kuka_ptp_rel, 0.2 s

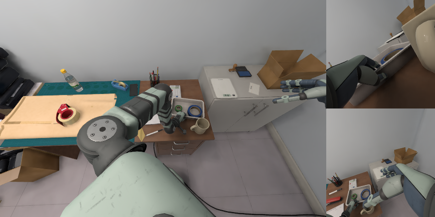R joints 144 45 60 113 32 -11 14, 501 -51 540, -5 75 -66, 100 -2 -9, 81, tips 13 -10 103, 18 89 104, 3 90 105, -11 90 102. L joints 74 14 10 84 -24 75 -12, 520 213 23, 55 -15 -82, -80 -37 -47, 0, tips 14 -36 103, 17 -47 105, 1 -42 103, -10 -40 103. Torso joints 825. Camera 106 47 797, 39 37 -84, 68 -73 0

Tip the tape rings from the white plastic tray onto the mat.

L: PTP_REL {A1 0.77, A2 0.12, A3 -0.05, A4 1.00, A5 -0.02, A6 0.09, A7 -0.14}
